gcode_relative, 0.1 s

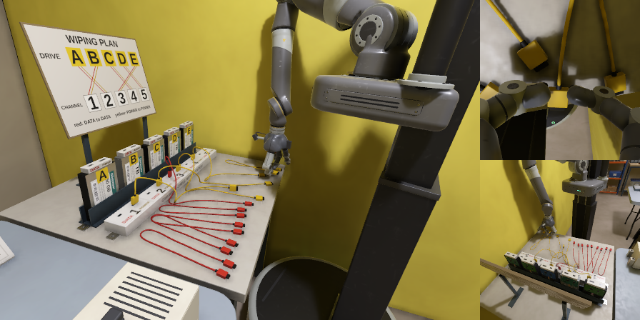R 352 -91 24, 1 -6 -100, 11 -99 6, 17, tips 0 -22 158, 30 117 163, 0 18 160, -30 114 166. Base. Camera -54 755 454, 52 -76 -39, -80 -59 8

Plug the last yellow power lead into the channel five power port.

G91 G1 X-0.4 Y-0.2 Z10.7 A0.0 B0.0 C0.0 S1.6
M100 (thumb) 0.0 1.3 -0.7
M100 (index) 0.0 -1.0 1.1
M100 (middle) 0.0 -1.0 -0.3
M100 (ring) 0.0 -1.6 1.5
